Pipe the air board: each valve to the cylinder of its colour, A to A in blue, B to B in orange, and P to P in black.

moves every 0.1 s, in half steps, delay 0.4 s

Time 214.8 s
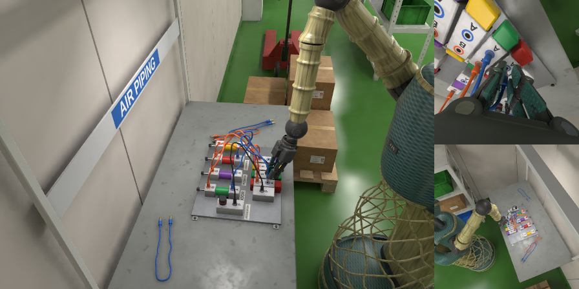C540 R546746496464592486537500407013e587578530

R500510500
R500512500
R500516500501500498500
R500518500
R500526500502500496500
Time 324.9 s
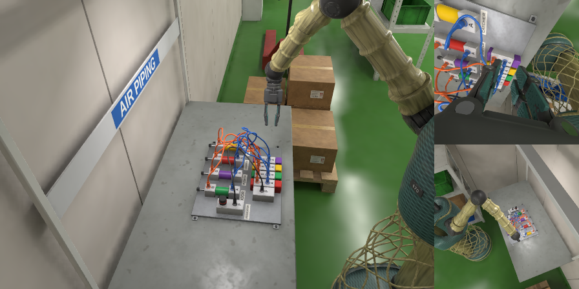C540 R551715557493593465599501485030e590572502

R501500498
hold
R501500498
R501502498
hold
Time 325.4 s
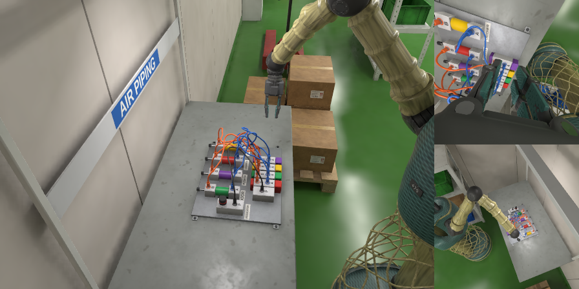C540 R551711559494595470599502485030e590571499

hold
hold
R501498498
hold
hold
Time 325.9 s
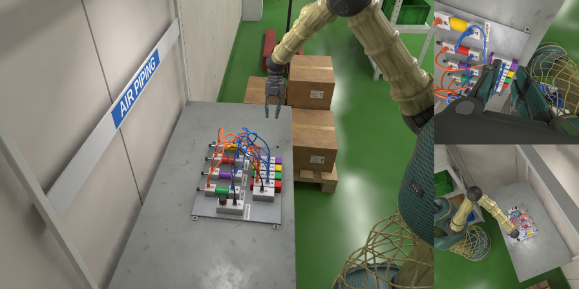C540 R551711559494595469599502485030e590571499

hold
hold
hold
hold
hold
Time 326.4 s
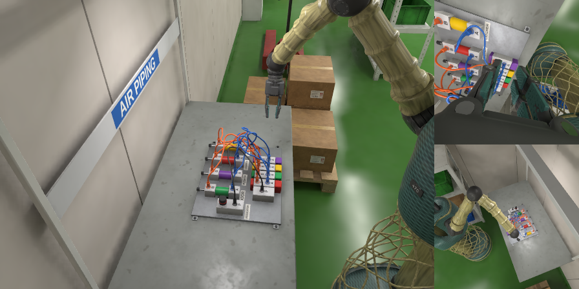C540 R551711558494595470599502485030e590571499

hold
hold
hold
hold
hold
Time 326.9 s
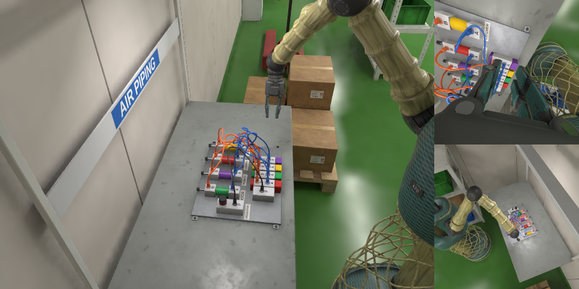C540 R551711558494595470599502485030e590571499

done
